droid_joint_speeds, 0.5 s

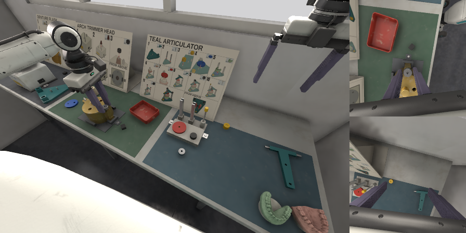R joints 110 14 -99 46 -73 100 -149, 600 -161 227, 0 0 -100, 0 -100 0, 128. L joints 73 80 -66 104 89 -97 -58, 402 441 91, 0 0 -100, -99 -14 0, 33. Torso joints 302. Base. Camera 143 28 468, 62 24 -75, 36 -93 0

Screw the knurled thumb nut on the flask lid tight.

[0.00, 0.00, 0.00, 0.00, 0.00, 0.00, 0.00, 0.00, -0.01, 0.00, 0.02, 0.00, 0.00, 0.00, 2.22, 0.74, 0.000, 0.000, 0.000, 0.000]
